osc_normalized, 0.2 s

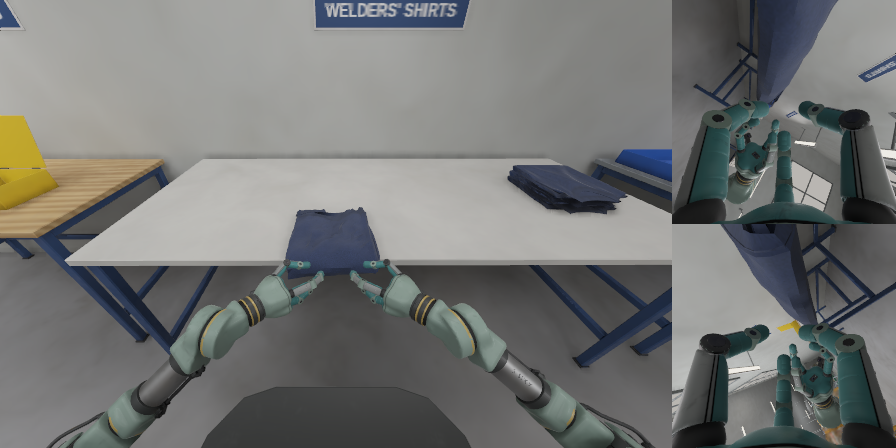R 499 -66 57, 70 69 -17, -68 58 -45, 39, tips 0 -28 147, 24 14 147, -24 14 147. L 498 62 56, 71 -68 -17, 67 59 45, 39, tips 0 28 146, 24 -14 146, -24 -14 146. Base. Head 0 36. Camera 112 0 496, 81 0 -58, 0 -100 0

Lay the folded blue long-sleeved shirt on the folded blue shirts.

[0.011, 0.001, -0.008, 0.045, -0.040, -0.009, 0.44, 0.000, 0.000, 0.000, 0.000, 0.000, 0.000, 0.000, 0.000, 0.000, 0.011, -0.001, -0.009, -0.047, -0.039, 0.012, 0.45, 0.000, 0.000, 0.000, 0.000, 0.000, 0.000, 0.000, 0.000, 0.000, 0.000, 0.000, 0.000, 0.000, 0.000]
